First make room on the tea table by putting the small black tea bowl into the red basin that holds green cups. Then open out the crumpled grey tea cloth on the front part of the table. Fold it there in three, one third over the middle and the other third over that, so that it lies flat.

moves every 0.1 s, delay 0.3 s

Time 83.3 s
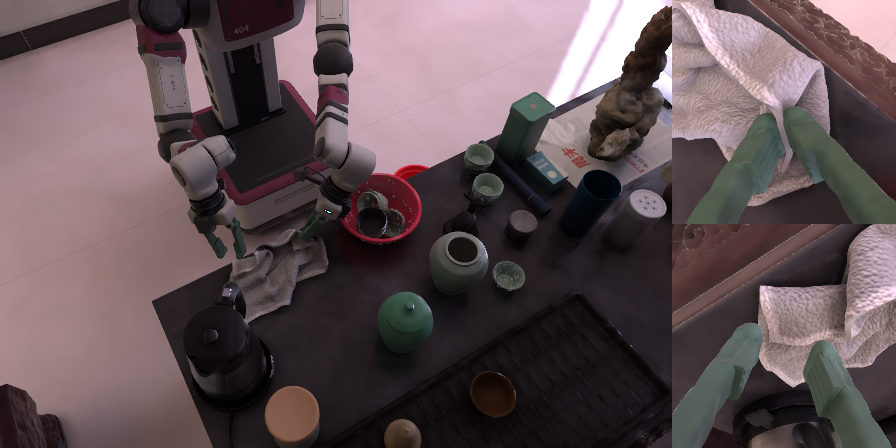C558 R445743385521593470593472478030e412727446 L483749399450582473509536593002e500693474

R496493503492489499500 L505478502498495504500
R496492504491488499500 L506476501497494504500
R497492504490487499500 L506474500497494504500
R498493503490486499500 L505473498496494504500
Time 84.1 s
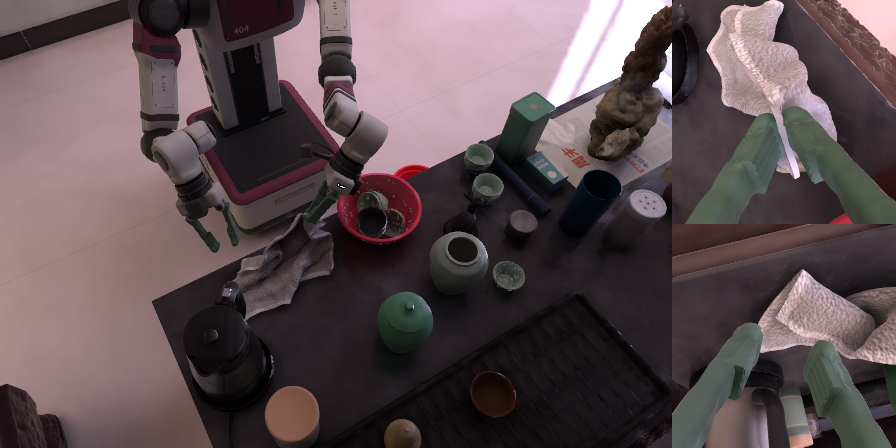C558 R443738387535584458594469517030e400731451 L487731399447575459492543590002e502705479

R500494503492487500500 L502470494492494503500
R500494503491486500500 L503470493492494503500
R501495502491486499500 L502471492492494502500
R502495502491486499500 L502471492492494501500
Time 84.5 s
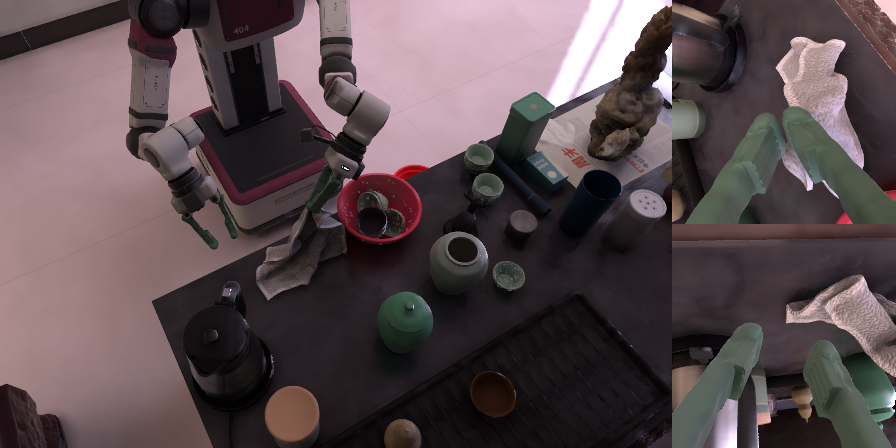C558 R442735388545577455588472539030e391731453 L488718396448568448482551584002e502706480

R502496502491486500500 L502471492493495501500
R502496501491487500500 L502470491493495501500
R502496501491487499500 L503471490493494500500
R502496501491487499500 L502472491493494500500
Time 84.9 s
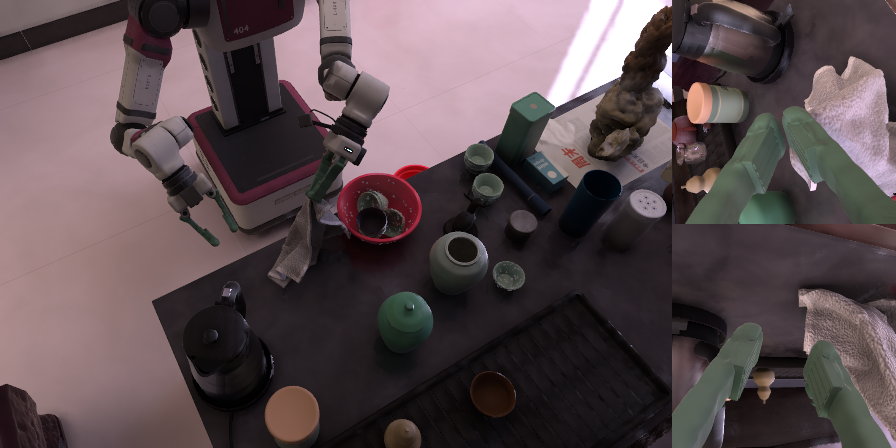C558 R443733389555571456577479561030e383729454 L489705393452559436473560575002e502705479

R503496501492487499500 L501473492493495500500
R503497500493489500500 L501476493494496499500
R502497500494491500500 L501481494495497499500
R501498501496494499500 L501488496496497500500
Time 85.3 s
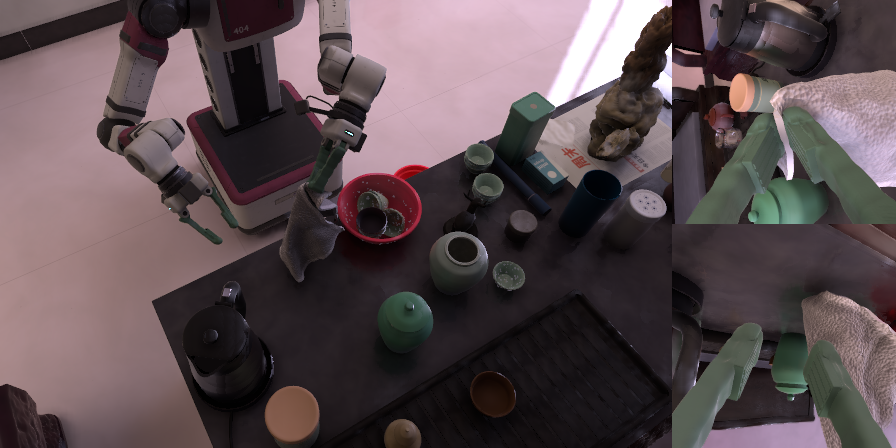C558 R444731390564565458563488577030e376726455 L490692389457552426467567567002e502701477

R500499500498497500500 L501493497
R500499500499498500500 L501496499
hold
hold
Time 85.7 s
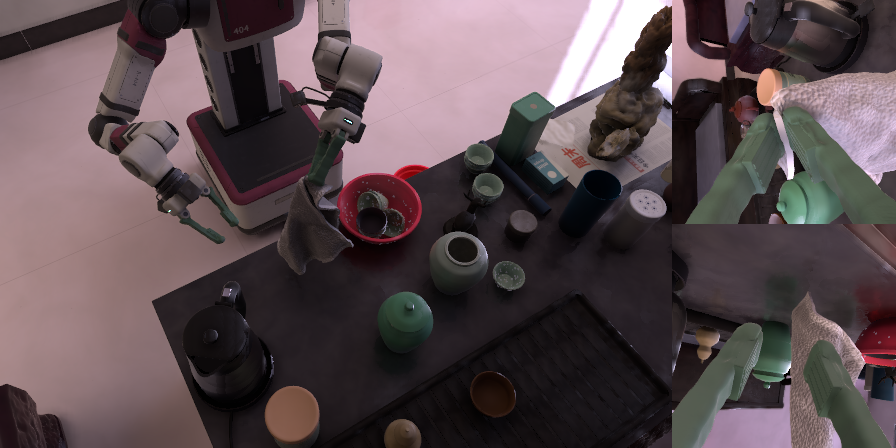C558 R445730390569561461553494585030e372724455 L490685387461548421465571561002e501698476

hold
hold
hold
hold
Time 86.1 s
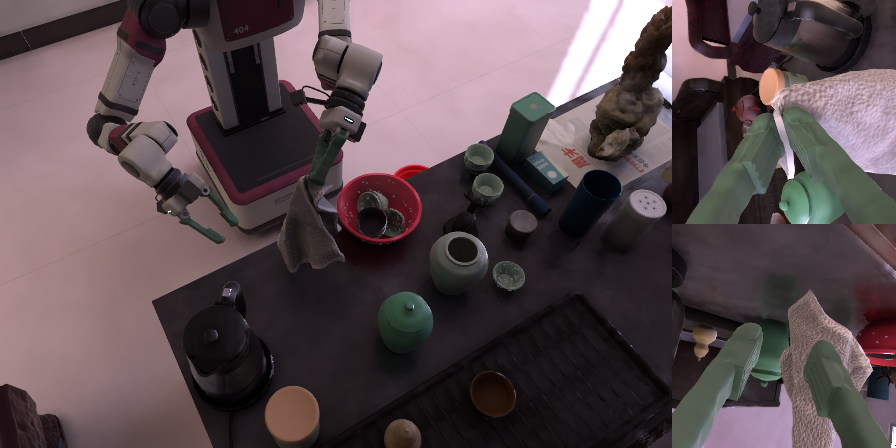C558 R445730390569561462552495585030e372723455 L490684386461548421465571560002e501698476

L500500500
hold
hold
hold
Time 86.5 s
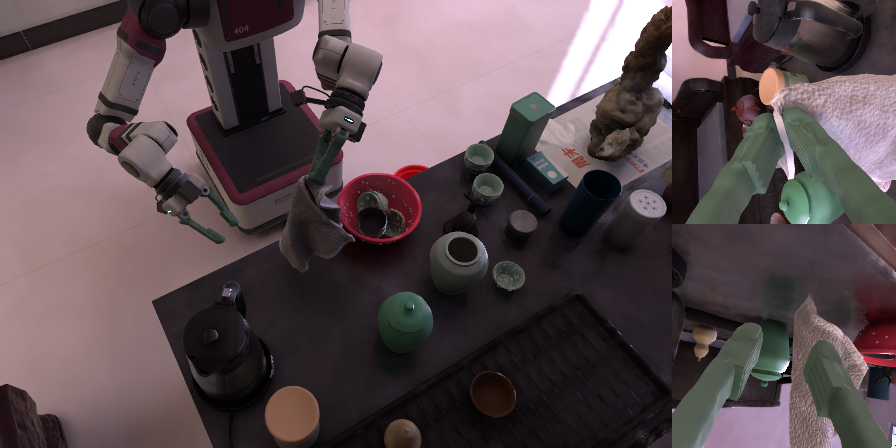C558 R445730390569561462552495585030e372723455 L490684386461548421465571561002e501698476

hold
hold
hold
hold
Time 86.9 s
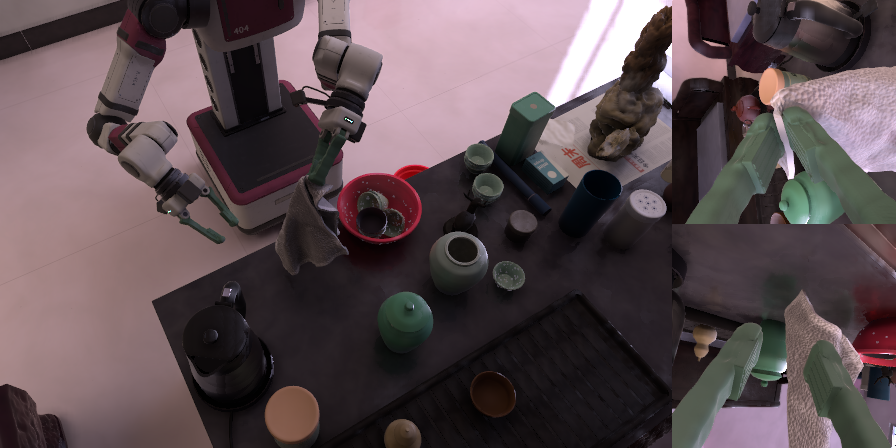C558 R445730390569561462552495585030e372723455 L490684386461548421465571561002e501698476

hold
hold
hold
hold
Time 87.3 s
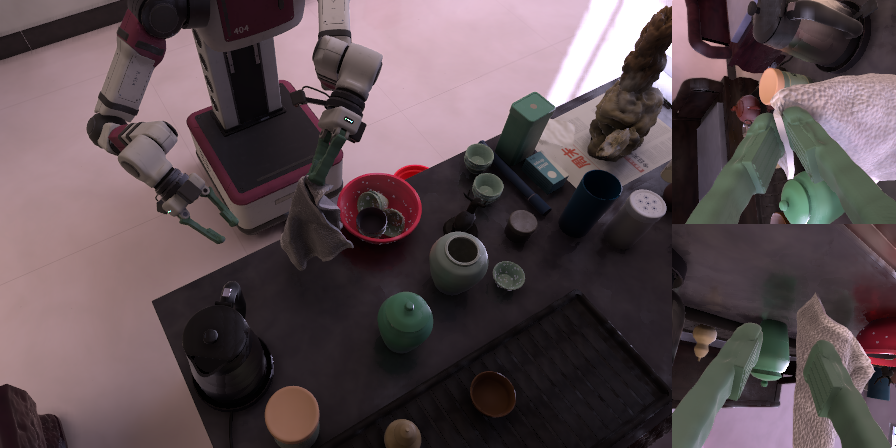C558 R445730390569561462552495585030e372723455 L490684386461548421465571561002e501698476

hold
hold
hold
hold
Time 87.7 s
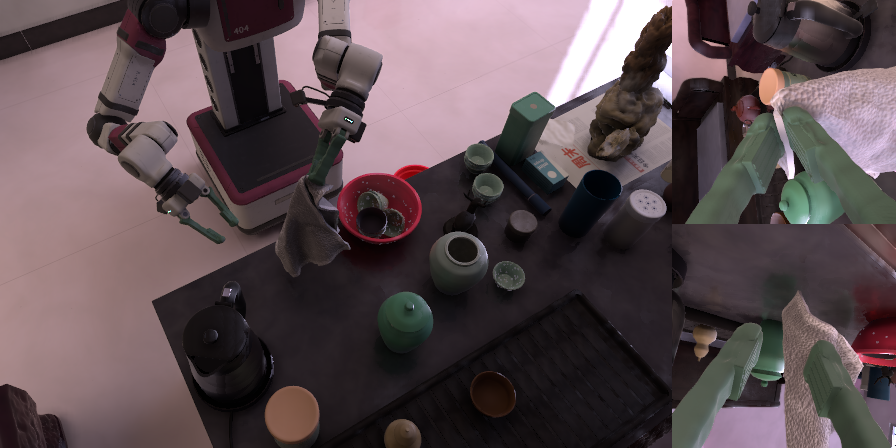C558 R445730390569561462552495585030e372723455 L490684386461548421465571561002e501698476

hold
hold
hold
hold
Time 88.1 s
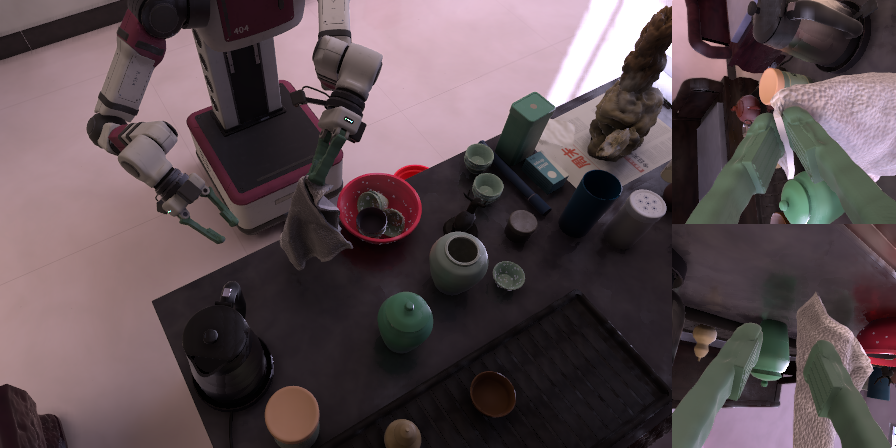C558 R445730390569561462552495585030e372723455 L490684386461548421465571561002e501698476

hold
hold
hold
hold
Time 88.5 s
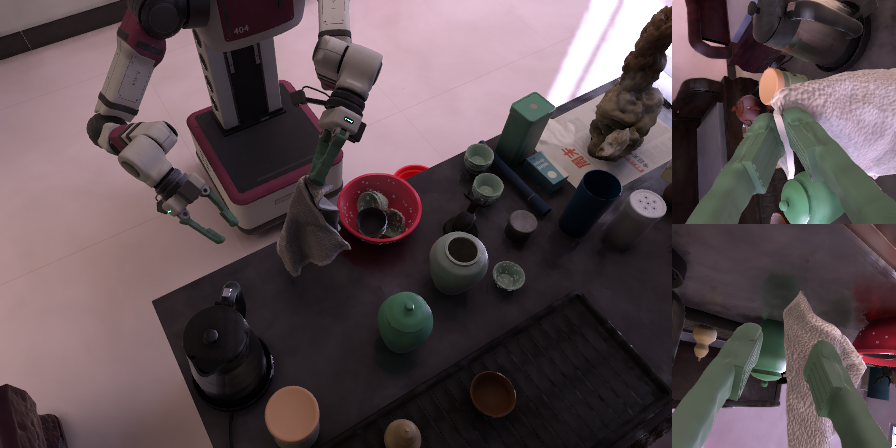C558 R445730390569561462552495585030e372723455 L490684386461548421465571561002e501698476

hold
hold
hold
hold
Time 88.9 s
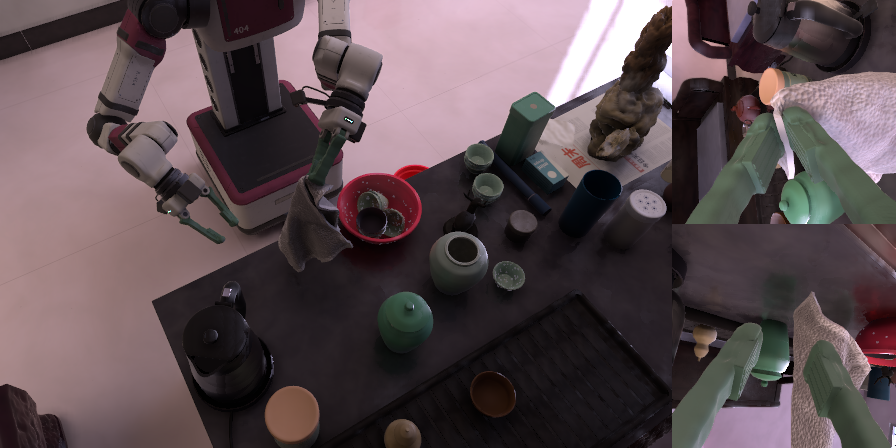C558 R445730390569561462552495585030e372723455 L490684386461548421465571561002e501698476

hold
hold
hold
hold
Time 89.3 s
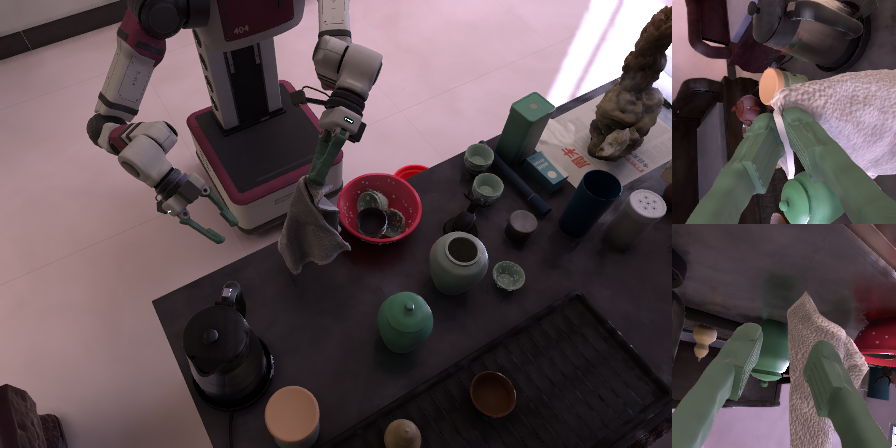C558 R445730390569561462552495585030e372723455 L490684386461548421465571561002e501698476

hold
hold
hold
hold
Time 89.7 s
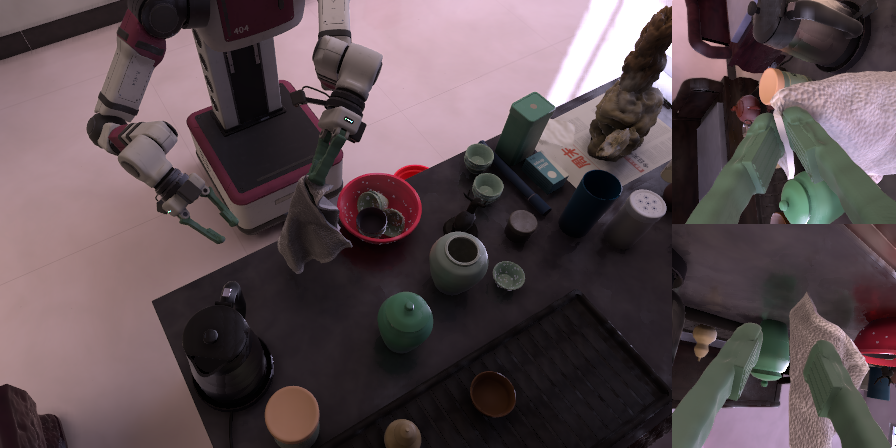C558 R445730390569561462552495585030e372723455 L490684386461548421465571561002e501698476

hold
hold
hold
hold
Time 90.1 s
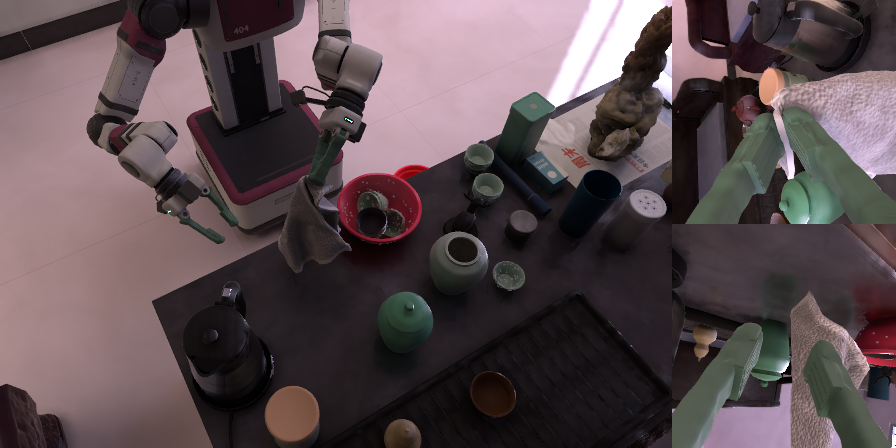C558 R445730390569561462552495585030e372723455 L490684386461548421465571561002e501698476

hold
hold
hold
hold
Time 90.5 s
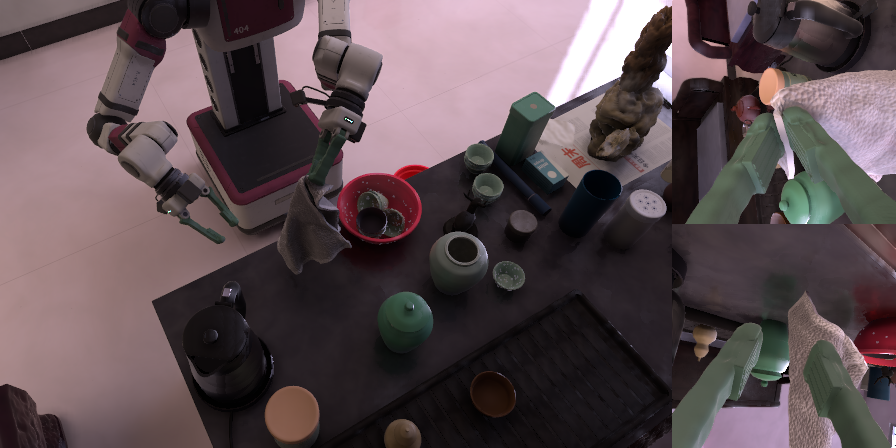C558 R445730390569561462552495585030e372723455 L490684386461548421465571561002e501698476

hold
hold
hold
hold
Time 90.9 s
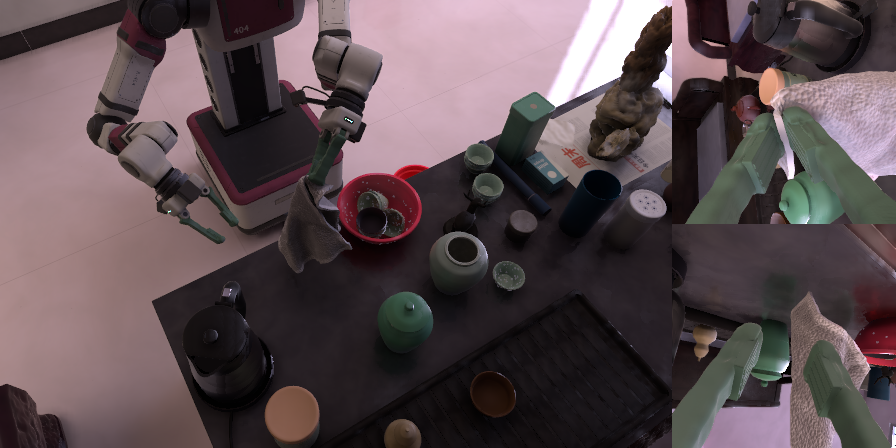C558 R445730390569561462552495585030e372723455 L490684386461548421465571561002e501698476

hold
hold
hold
hold
hold
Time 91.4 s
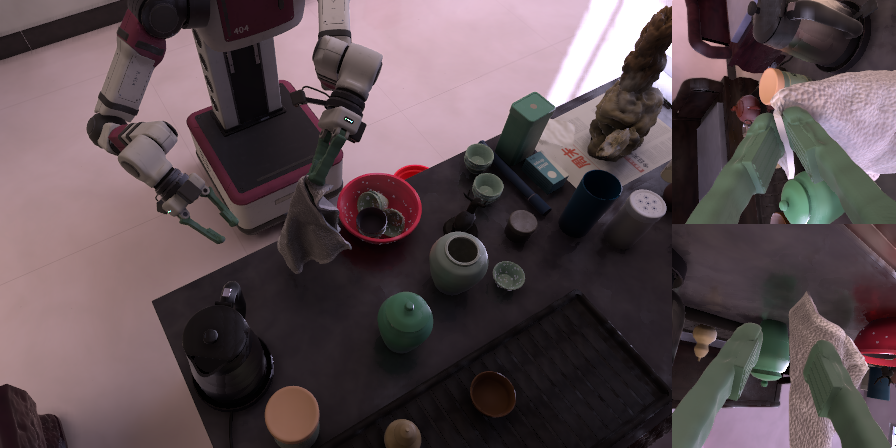C558 R445730390569561462552495585030e372723455 L490684386461548421465571561002e501698476

R501500501500500500520 L500500500499500499500
L500500501498501498500
R500499501500499500500 L500500501497503496500
R500499501500498500500 L500500501497504494500
R500499501500497500500 L501501502496505491500
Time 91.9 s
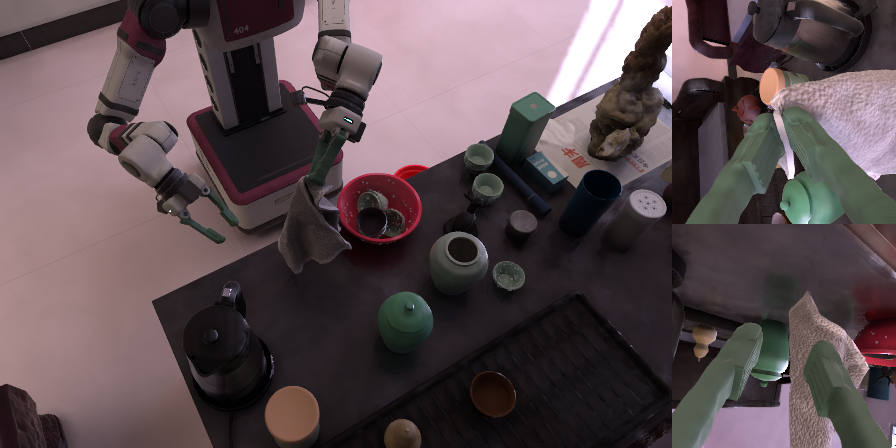C558 R445730390569561462552495585030e372723455 L490684386461547421466572560002e501698476

R500499501500497500500 L501501502495506489500
R500499502500497500500 L500501502494508488500
R500498503499497500500 L500501503493509487500
R501498503499497499500 L501501503493509486500
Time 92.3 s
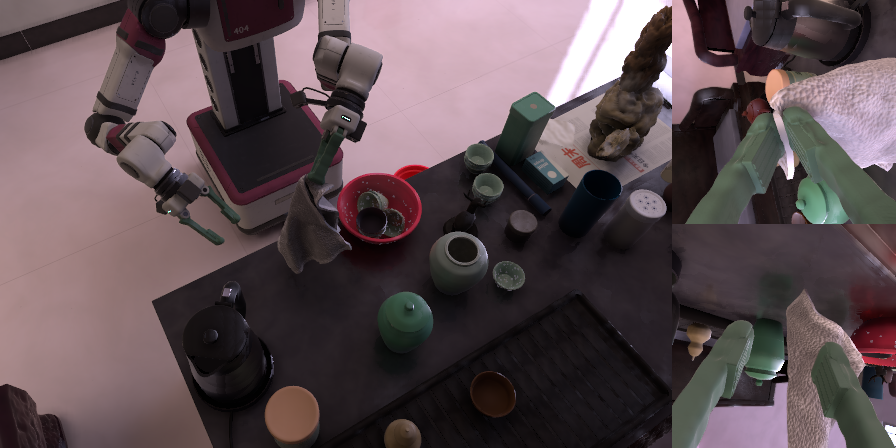C558 R445730390570561464549495587045e371722454 L490685387461547421478579558002e501699476

R501499503500496499500 L500500503493508486500
R500499502500496500500 L500501503493508486500
R500498502500496500500 L500501502494509486500
R500498503500496500500 L501501502494509487500
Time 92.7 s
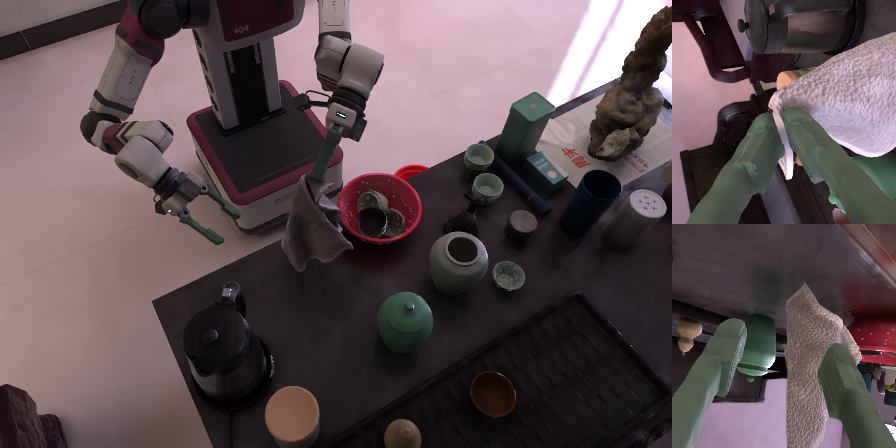C558 R445729392572561467545495589050e369721454 L491685388460547421502586550002e501700476

R501498503499497500500 L501501503493508487500
R500499502499497500500 L500501503493508486500
R500499502500496499500 L500500503493509486500
R500498502500496499500 L500499502494509486500
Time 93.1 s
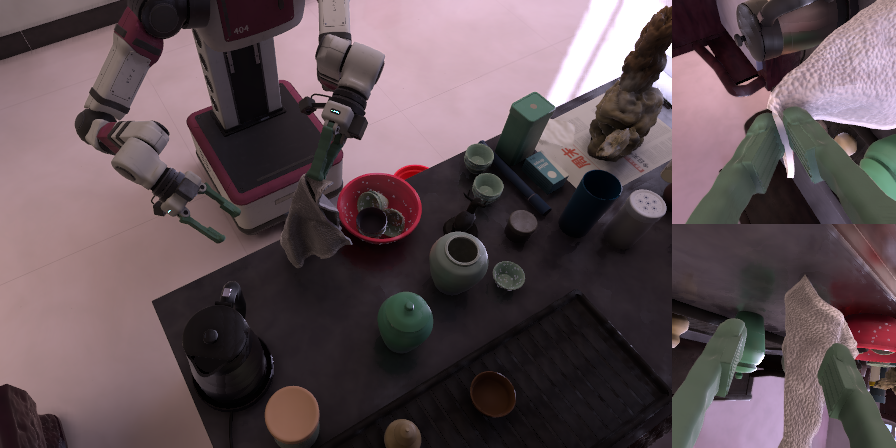C558 R445729393574561471539495592050e368718453 L491686389460547421526588540002e501700477

R501498503499497499500 L501499502494508487500
R500498503499497500500 L500499503493508487500
R500499502500497500500 L500500503493508486500
R500499502500497499500 L500499502493509486500
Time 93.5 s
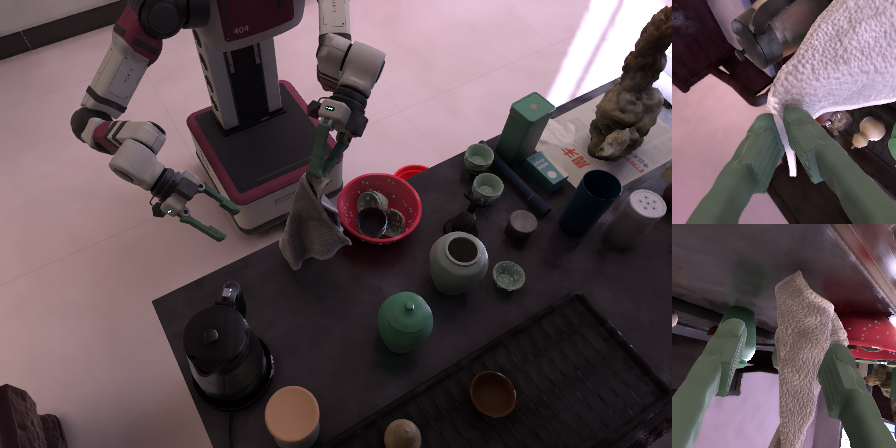C558 R446728393576560475534496594050e366716452 L491686390459547422548584526002e501701477

R500499502499497499500 L501499502493509486500
R500498503499497499500 L501499503493508486500
R500498503500496499500 L500500503493508487500
R500499502500497500500 L500499502494508488500
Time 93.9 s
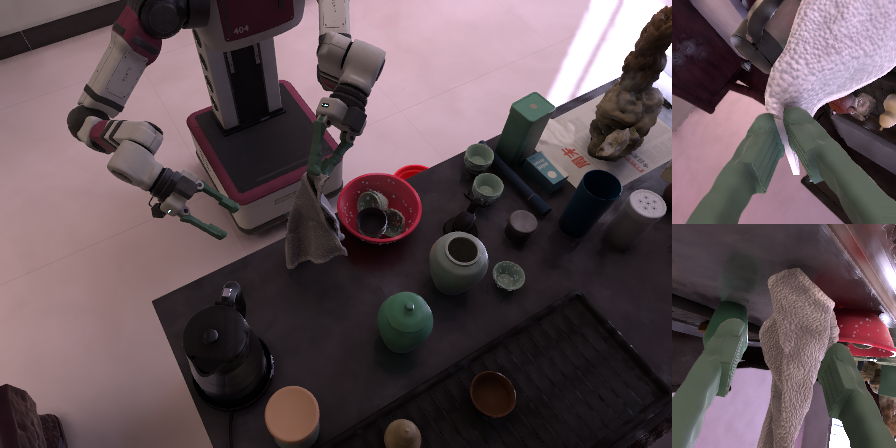C558 R446728395578559478530496595050e365715452 L491685391459547422567574509002e501702477

R501499502500497500500 L501499502494507489500
L501499502495505491500
R500499501499498499500 L500500502496504493500
L499500501498503495500
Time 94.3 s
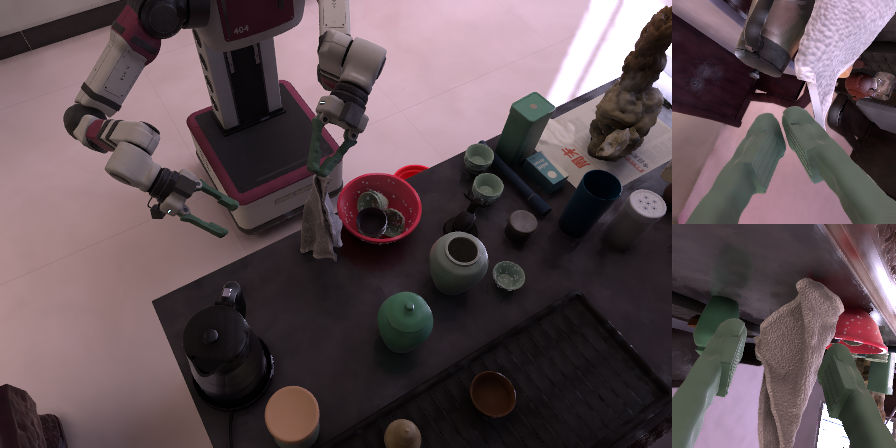C558 R446727395579558481525497597050e364713452 L491685392459547422580559494001e502702477

L500500501499502496500
R500500501
hold
hold
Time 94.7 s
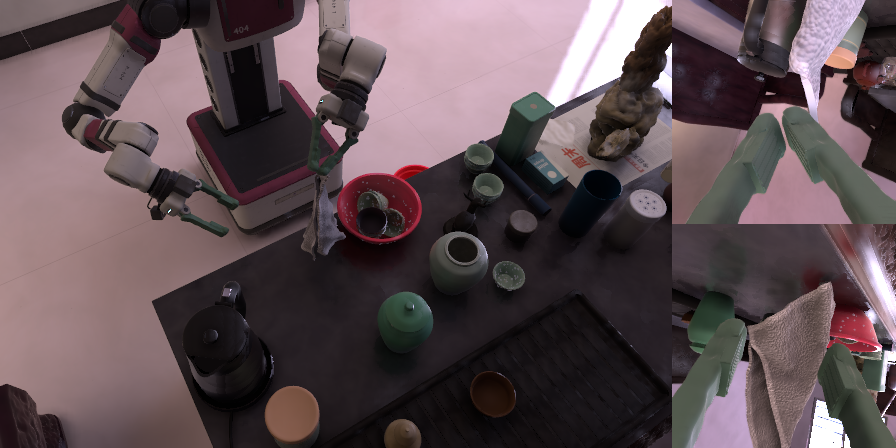C558 R446727396580557483523497597050e363713452 L491685393459547422585551486001e501703478

hold
hold
hold
hold
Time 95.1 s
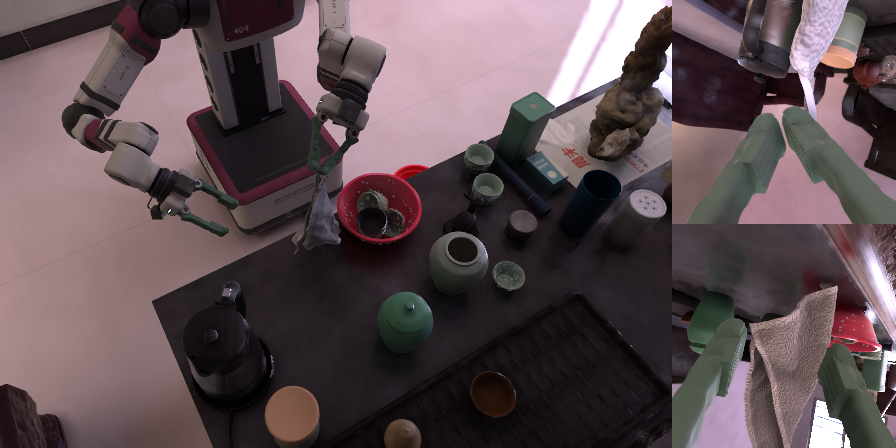C558 R446727396580557483523497597050e363713452 L491685393459548422586550486001e501702478

hold
hold
hold
hold
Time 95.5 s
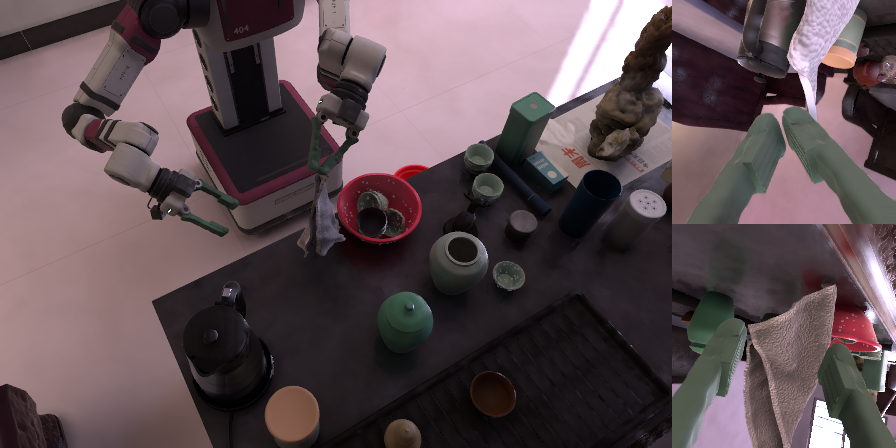C558 R446727396580557483523497597050e363713452 L491685393459548422586550486001e501702478

hold
hold
hold
hold
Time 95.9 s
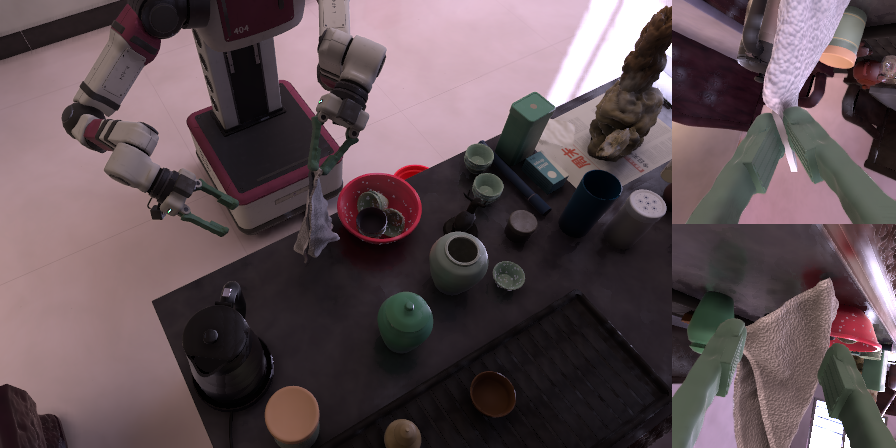C558 R446727396580557483523497597050e363713452 L491685393459548422586550486001e501702478

hold
hold
hold
hold
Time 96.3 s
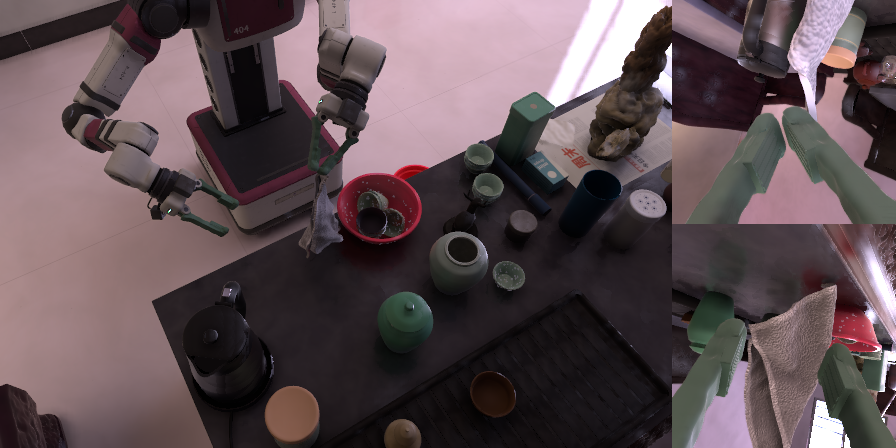C558 R446727396580557483523497597050e363713452 L491685393459548422586550486001e501702478

hold
hold
hold
hold
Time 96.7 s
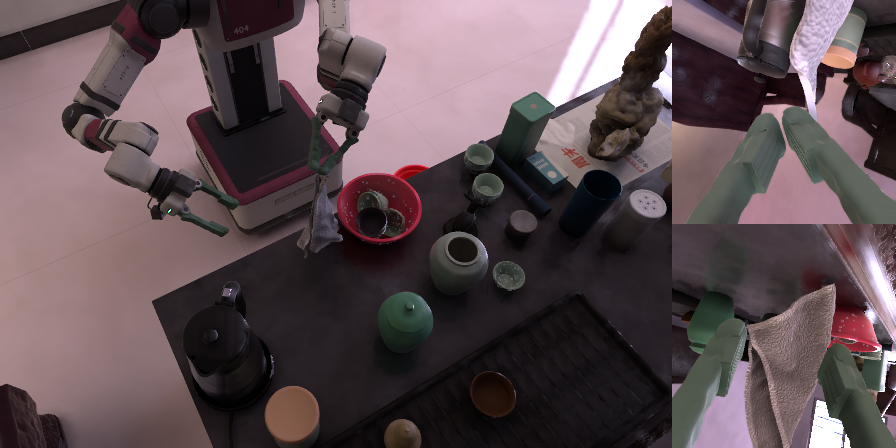C558 R446727396580557483523497597050e363713452 L491685393459548422586550486001e501702478

hold
hold
hold
hold
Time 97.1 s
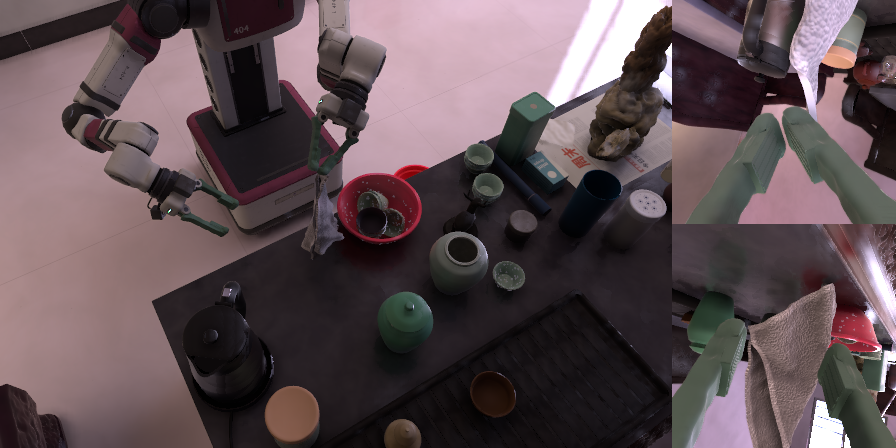C558 R446727396580557483523497597050e363713452 L491685393459548422586550486001e501702478

hold
hold
hold
hold
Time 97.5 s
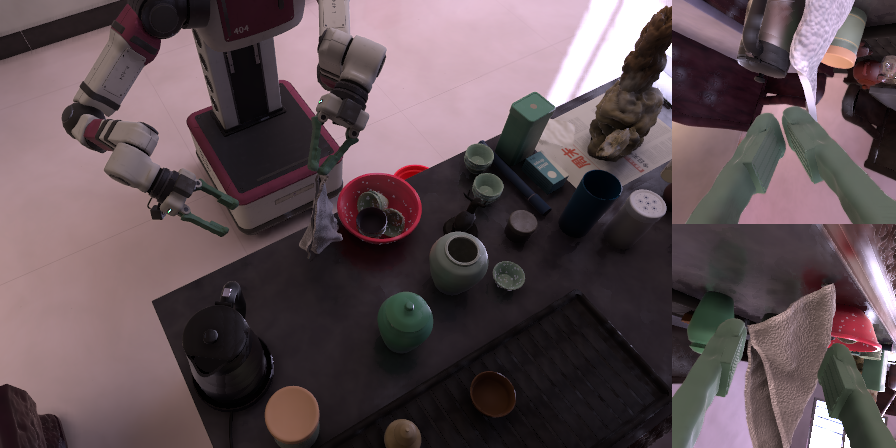C558 R446727396580557483523497597050e363713452 L491685393459548422586550486001e501702478

hold
hold
hold
hold
hold
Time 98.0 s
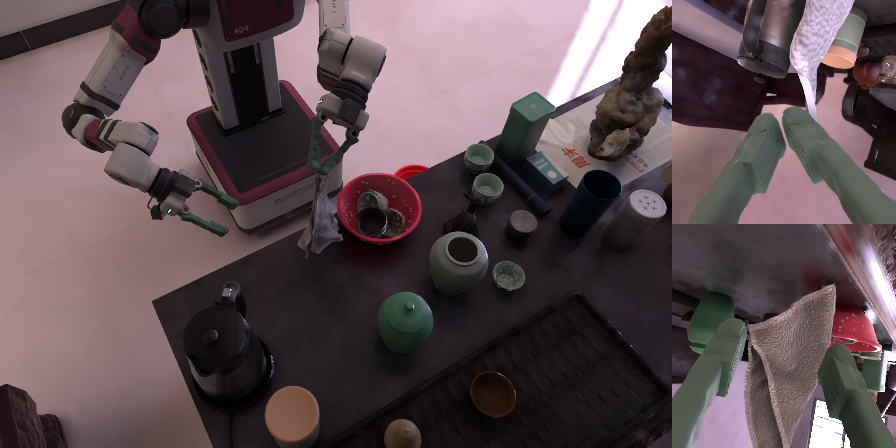C558 R446727396580557483523497597050e363713452 L491685393459548422586550486001e501702478

hold
hold
hold
hold
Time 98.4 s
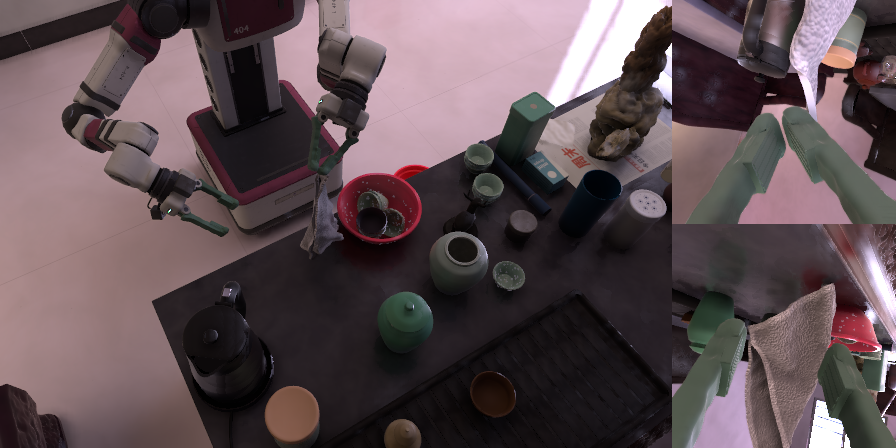C558 R446727396580557483523497597050e363713452 L491685393459548422586550486001e501702478

hold
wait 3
R500499500500499500500 L500499500499501499500
L500499500498503498500
R500500499500499500500 L500500499498505497500
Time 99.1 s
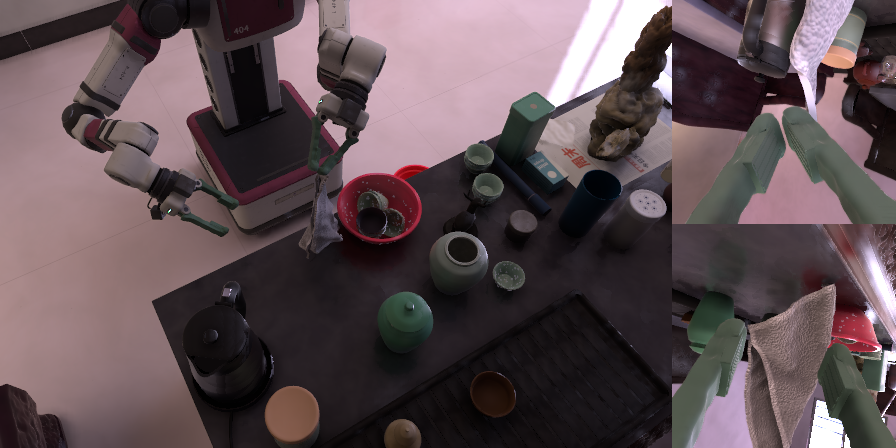C558 R446727396580557483523497597050e363713452 L491685393459548422586550486001e501702478

R501500499500498500500 L500500499497506496500
R501500499500497499500 L499500499496508494500
R501500499500497499500 L500500499495510492500
R501500499499497499500 L500499499494512491500
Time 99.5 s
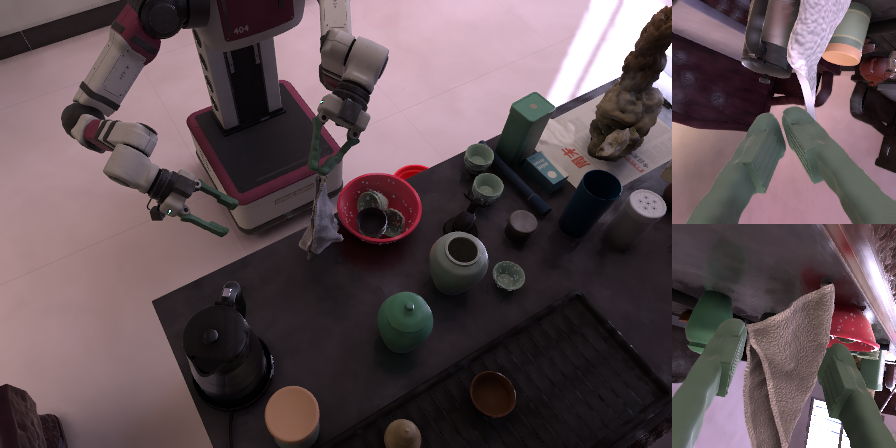C558 R446727396581557484521497598050e363712451 L491685392457547423586546480001e503702478

R502500499499496499500 L500499499493513491500
R501500499499496499500 L500499499493513491500
R501500499500496498500 L499500499494513490500
R501500499500496498500 L499500499493513490500
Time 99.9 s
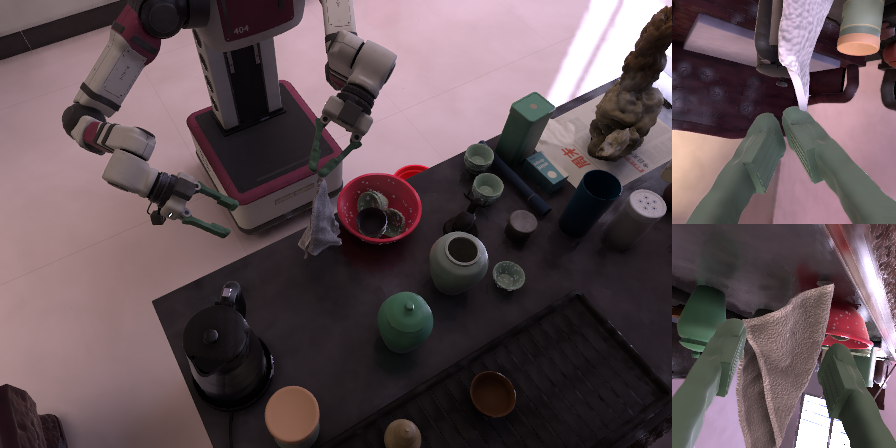C558 R446727395582556488516498599050e364712450 L491685392450546427586533463001e506701477

R501500499499496499500 L500499499493513491500
R501500498499496499500 L501500499493513491500
R502500499500496499500 L500500499492513491500
R501500499500497499500 L499499499492512491500
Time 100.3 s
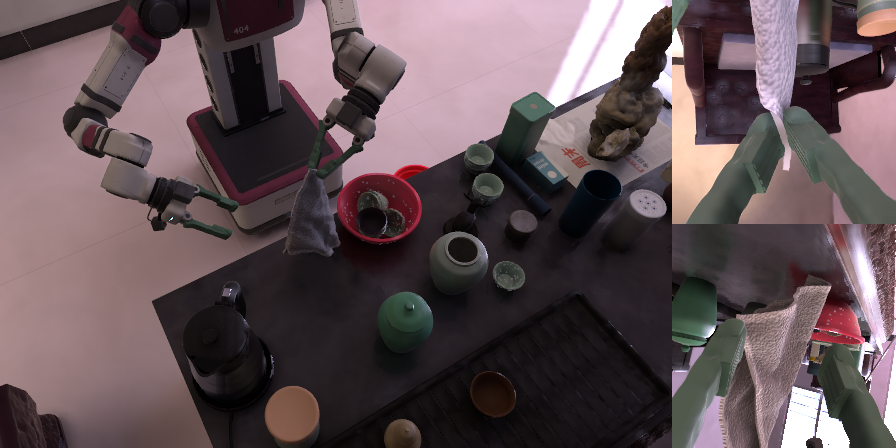C558 R447727395584554493510498599050e365711449 L491685391443547432581516443001e510698476

R501501499499497499500 L499499499492512491500
R501501499499496499500 L500499499492513492500
R502500498500496499500 L500500499491513492500
R502500498500496500500 L500500499491513492500
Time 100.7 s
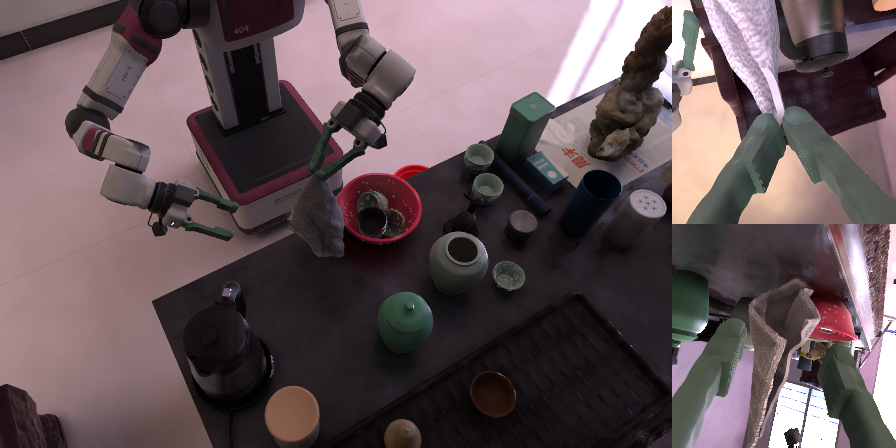C558 R447727394585552497505498600050e367711447 L490685391437547439569498428001e514694475

R501501499500496500500 L500500499491513492500
R501500499499496499500 L499499499492512492500
R501500499499497499500 L499499499493510493500
R500500499500498499500 L500499500494508495500
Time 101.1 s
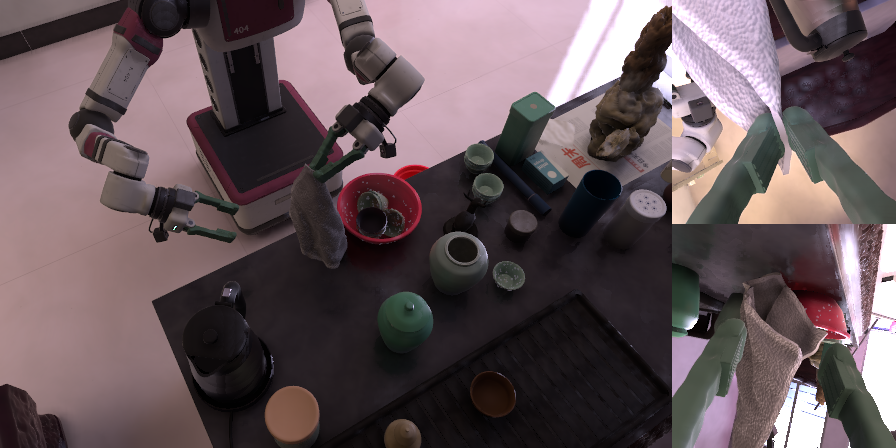C558 R448727393586551502498499600050e369711445 L490685390431548446552480417001e516688474

R501500500500498500500 L501500500495507496500
R501500500 L500500500497505497500
R500500499500499500500 L500500500498503498500
R500500500 L500500500
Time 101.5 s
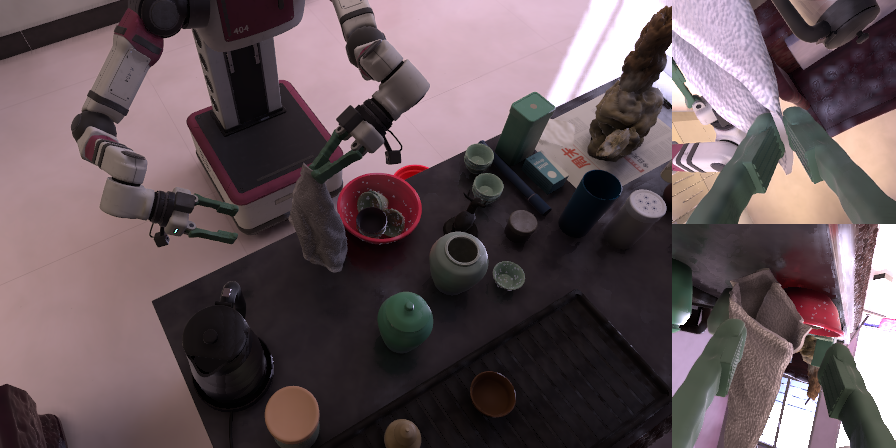C558 R448728393586550506494499600050e371711444 L490685390428549451537468413001e517682473

hold
hold
hold
hold
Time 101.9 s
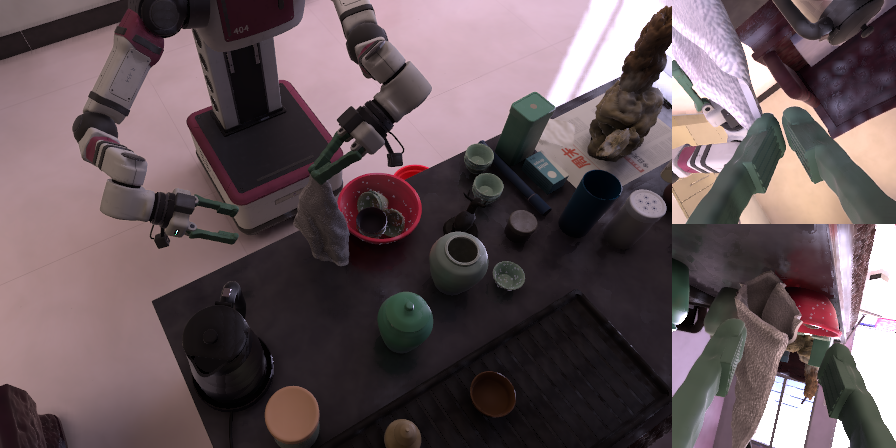C558 R448728393586550507492500600050e372711443 L490685390427549453533464412001e518680473

hold
hold
hold
hold
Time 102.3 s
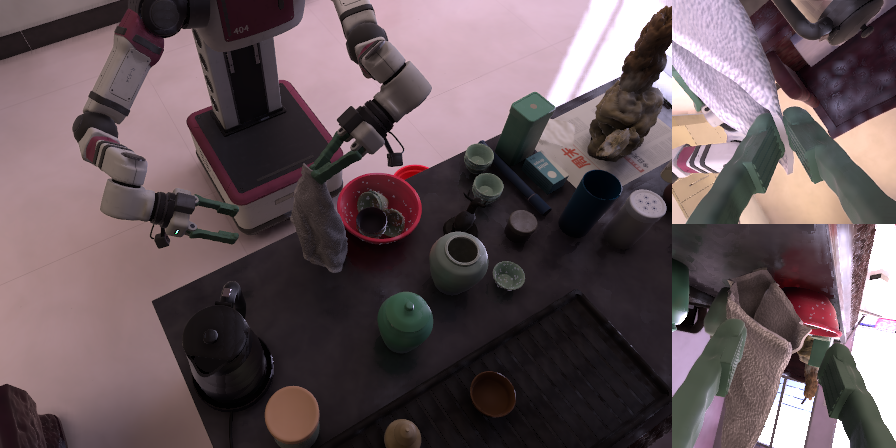C558 R448728393586550507493500600050e372711443 L490685390427549453533464412001e518680473

hold
hold
hold
hold
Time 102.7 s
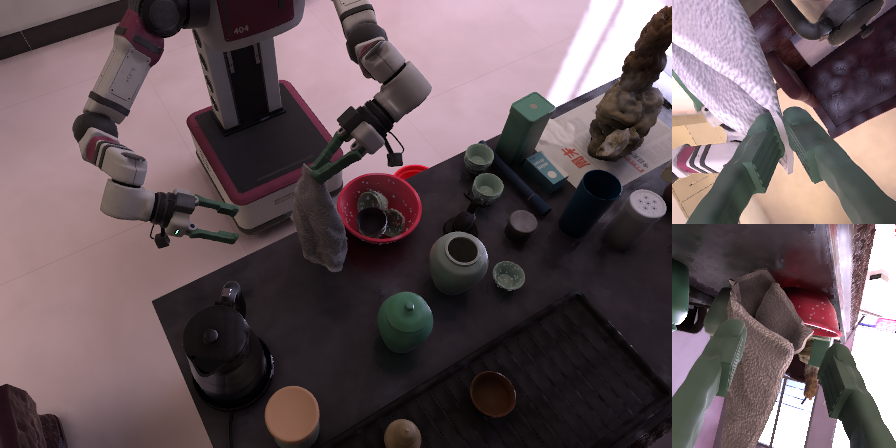C558 R448728393586550507493499600050e372711443 L490685390427549453533465412001e518680473

hold
hold
hold
hold
